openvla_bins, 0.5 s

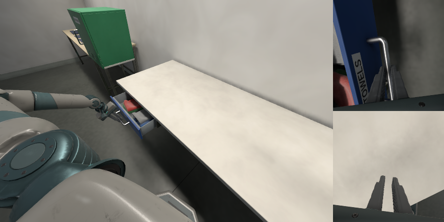R 593 177 339, 0 69 72, 6 72 -69, 18. L -365 66 868, 28 47 84, -69 71 -16, 14. Base. Head 32 46. Camera 1369, 0 -69 -72

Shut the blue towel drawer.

128 128 128 128 128 128 35 150 114 141 128 128 128 17 128 128 128 128 128
